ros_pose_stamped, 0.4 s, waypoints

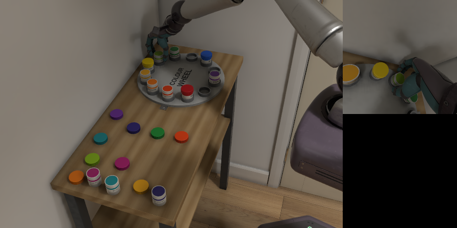R 771 -198 45, 0 0 -100, 98 -18 0, 48, tips 15 15 124, 24 79 125, 6 78 125, -10 41 63, -21 39 56. Base. Camera 11 785 848, 44 -60 -66, -83 -56 -4
pose: {position: {x: 0.7709, y: -0.1984, z: 0.0447}, orientation: {x: 0.767, y: 0.642, z: 0.003, w: 0.001}}
gripper: {position: 0.0481}
thumb: {thumb_x: 0.0150, thumb_y: 0.0154, thumb_z: 0.1242}
index: {index_x: 0.0239, index_y: 0.0785, index_z: 0.1254}
middle: {middle_x: 0.0064, middle_y: 0.0784, middle_z: 0.1252}
ring: {ring_x: -0.0098, ring_y: 0.0410, ring_z: 0.0633}
little: {little_x: -0.0213, little_y: 0.0393, little_z: 0.0564}
base: {forward: 0.0000, left: 0.0000, turn_left: 0.000}

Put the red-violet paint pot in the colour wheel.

pose: {position: {x: 0.7678, y: -0.1884, z: 0.0740}, orientation: {x: 0.767, y: 0.642, z: 0.003, w: 0.000}}
thumb: {thumb_x: 0.0151, thumb_y: 0.0153, thumb_z: 0.1242}
index: {index_x: 0.0239, index_y: 0.0791, index_z: 0.1255}
middle: {middle_x: 0.0064, middle_y: 0.0782, middle_z: 0.1252}
ring: {ring_x: -0.0098, ring_y: 0.0400, ring_z: 0.0663}
little: {little_x: -0.0212, little_y: 0.0400, little_z: 0.0582}
base: {forward: 0.0000, left: -0.0001, turn_left: 0.000}
